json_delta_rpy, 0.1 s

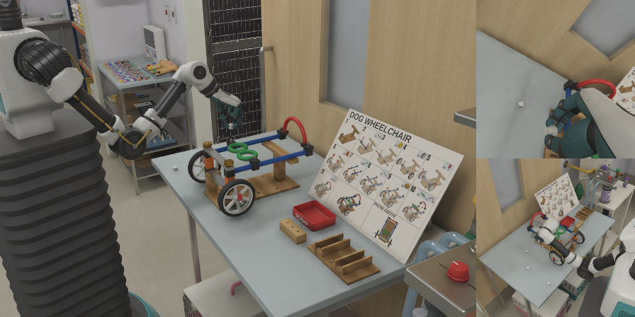R 536 -297 186, 1 0 -100, 88 -48 1, 8, tips 15 35 124, 24 59 125, 6 58 126, -10 43 56, -22 42 51. Base. Camera -383 -1444 734, 58 70 -42, 76 -65 -5

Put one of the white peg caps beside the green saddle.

{"arm": {"position": {"x": -12.1, "y": -15.0, "z": 3.4}, "rotation": {"roll": -0.1, "pitch": 0.0, "yaw": 3.3}, "grip": 0.00, "thumb": {"thumb_x": -0.1, "thumb_y": -0.1, "thumb_z": -1.0}}}
